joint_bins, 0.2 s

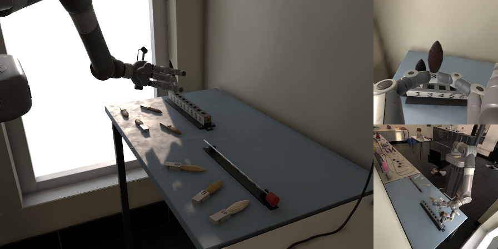R joints -49 74 1 76 90 -73 71, 723 428 115, 95 -15 -27, -12 -98 15, 12, tips 0 -22 157, 30 123 159, 0 13 160, -30 121 160. Torso joints 890. Camera 129 -786 500, 43 81 -40, 88 -48 -2

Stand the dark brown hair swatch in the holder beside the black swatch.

123 146 122 112 132 113 137 0 128 128 128 128 128 128 128 128 128 128 128 128 128
